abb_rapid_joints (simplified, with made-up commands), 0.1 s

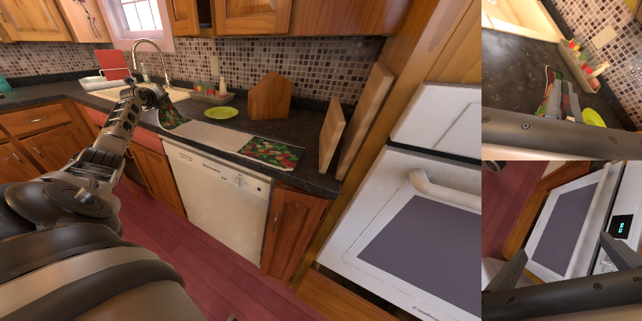R joints 152 87 -112 66 -55 114 -147, 341 -515 1134, 34 62 -71, 42 57 71, 110. L joints 29 64 20 54 52 -36 -160, 482 807 1025, 79 56 -24, 59 -61 53, 3. Torso joints 336. Head 39 36. Camera 108 55 1224, 63 51 -59, 63 -78 0
T_ROB_R: MoveAbsJ [151.7,87.3,-112.2,65.6,-55.3,114.3,-146.6], v10, fine, tool0;
T_ROB_R: g_MoveTo 110.0;
T_ROB_L: MoveAbsJ [28.6,63.7,19.7,54.4,52.1,-35.7,-160.1], v10, fine, tool0;
T_ROB_L: g_MoveTo 3.1;
Set_torso [335.7];
Set_head [39.1,36.3];

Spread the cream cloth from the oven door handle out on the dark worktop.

T_ROB_R: MoveAbsJ [151.7,87.3,-112.2,65.7,-55.3,114.2,-146.6], v10, fine, tool0;
T_ROB_L: MoveAbsJ [33.5,64.0,12.9,45.6,51.8,-31.1,-161.9], v400, fine, tool0;
T_ROB_L: g_MoveTo 1.1;
Set_head [39.0,36.2];
